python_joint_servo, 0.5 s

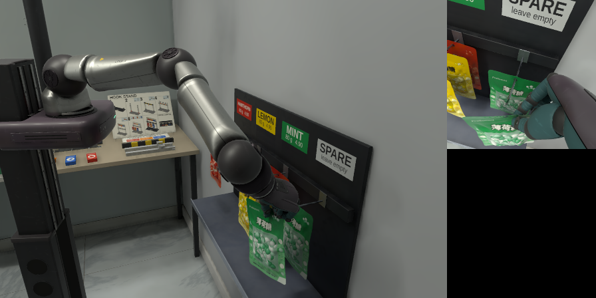R joints 23 85 -59 51 -74 -88 100, 592 -322 1121, -9 41 -91, 98 20 -1, 0, tips 15 40 125, 17 54 126, 6 44 70, -10 41 62, -21 39 57. Torso joints 977. Camera 438 -948 1522, 7 93 -36, 100 -8 0
arm.servo_j([0.403, 1.481, -1.034, 0.897, -1.293, -1.543, 1.747])
arm.gripper.move(0.000)
arm.move_thumb(0.015, 0.040, 0.125)
arm.move_index(0.017, 0.054, 0.126)
arm.move_middle(0.006, 0.044, 0.070)
arm.move_ring(-0.010, 0.041, 0.062)
arm.move_little(-0.021, 0.039, 0.057)
torso.move(0.977)

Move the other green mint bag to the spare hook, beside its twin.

arm.servo_j([0.361, 1.496, -1.012, 0.891, -1.263, -1.455, 1.812])
arm.move_thumb(0.015, 0.045, 0.124)
arm.move_index(0.018, 0.046, 0.124)
arm.move_middle(0.006, 0.044, 0.071)
